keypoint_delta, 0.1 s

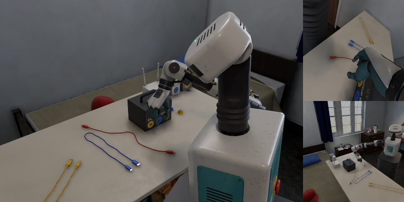R 38 657 948, 12 99 -7, -72 4 -69, 24, tips 15 19 125, 15 74 126, 6 44 74, -10 40 66, -21 39 60. Base. Camera 767, 0 51 86, 100 1 0

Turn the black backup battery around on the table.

R485484543510497463502498491t500500500i500500500m500500500r500500500l500500499
